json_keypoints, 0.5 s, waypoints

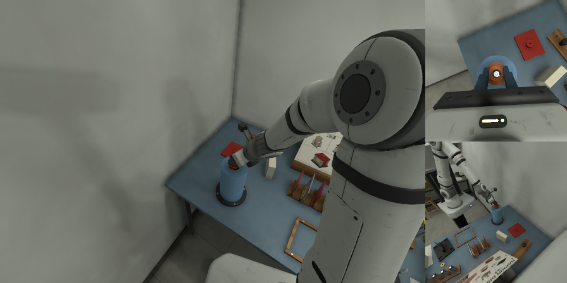R 480 231 255, 33 45 -83, 81 -58 1, 31. Base. Camera 1 174 829, 67 21 -71, 30 -95 0
{"arm": {"points": [440.2, 177.1, 355.3, 458.7, 245.6, 255.2, 500.4, 215.5, 255.5]}, "base": [0.0, 0.0, 0.000]}

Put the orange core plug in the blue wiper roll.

{"arm": {"points": [440.4, 177.2, 342.4, 462.1, 243.5, 242.3, 497.5, 217.9, 242.6]}, "base": [0.1, 0.0, 0.000]}
